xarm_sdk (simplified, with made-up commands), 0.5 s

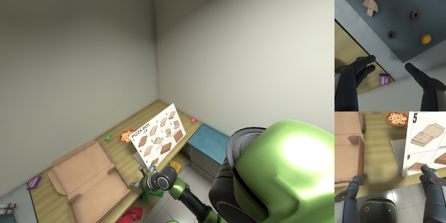R 411 -81 964, 67 0 -74, 14 -98 13, 126, tips 0 -75 145, 12 74 147, -12 73 147. L 638 574 938, 20 -6 -98, 36 93 1, 64, tips 0 41 145, 12 -40 147, -12 -40 146. Base. Head -33 41. Camera 92 -37 1700, 63 -41 -66, -54 -84 0
right.set_servo_cartesian([411.0, -81.0, 964.2, 170.3, -41.5, 14.4])
right.set_gripper_position(850)
right.move_thumb(0.0, -75.1, 145.2)
right.move_index(11.5, 73.7, 147.0)
right.move_middle(-11.5, 73.3, 146.8)
left.set_servo_cartesian([638.1, 574.1, 938.5, 179.2, 12.1, 158.8])
left.set_gripper_position(434)
left.move_thumb(0.0, 41.3, 145.2)
left.move_index(11.5, -40.0, 146.8)
left.move_middle(-11.5, -40.4, 146.2)
base.move(0.0, 0.0, 0.0)
head.move(-32.7, 41.4)

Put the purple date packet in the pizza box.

right.set_servo_cartesian([418.5, -86.5, 960.3, 170.8, -41.1, 14.0])
right.move_index(11.5, 73.6, 147.0)
right.move_middle(-11.5, 72.9, 146.8)
left.set_servo_cartesian([645.5, 568.7, 936.3, 179.1, 11.4, 158.8])
left.set_gripper_position(436)
left.move_thumb(0.0, 41.5, 145.2)
left.move_middle(-11.5, -40.6, 146.2)
base.move(65.0, -33.4, -6.2)
